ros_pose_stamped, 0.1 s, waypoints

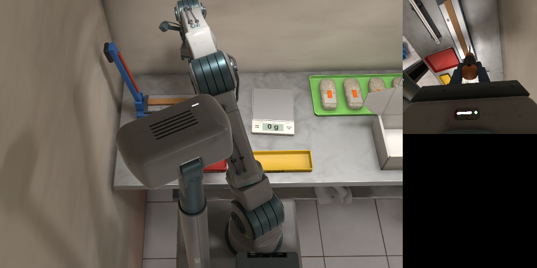R 597 167 1105, 0 -3 -100, 97 -23 1, 31. Base. Camera -448 110 2315, 54 2 -84, 0 -100 -3
pose: {position: {x: 0.5972, y: 0.1668, z: 1.1050}, orientation: {x: 0.783, y: 0.622, z: -0.008, w: 0.011}}
gripper: {position: 0.0309}
base: {forward: 0.0000, left: 0.0000, turn_left: 0.000}

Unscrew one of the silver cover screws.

pose: {position: {x: 0.5982, y: 0.1673, z: 1.0977}, orientation: {x: 0.636, y: 0.772, z: -0.008, w: 0.012}}
gripper: {position: 0.0215}
